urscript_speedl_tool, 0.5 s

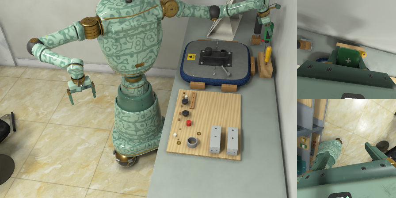R -415 1164 1352, 0 100 1, -91 0 -41, 110. L 678 1111 1840, 41 91 -7, -16 -1 -99, 42. Base. Camera 1367, -4 66 75, 100 6 0

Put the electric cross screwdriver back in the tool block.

speedl(in_tool([0.000, 0.000, 0.000, 0.00, 0.00, 0.00]), a=5) # right
rq_move(0) # right
speedl(in_tool([-0.004, 0.004, 0.021, 0.00, -0.01, -0.01]), a=5) # left
rq_move(252) # left
set_base([0.000, 0.000, 0.000])
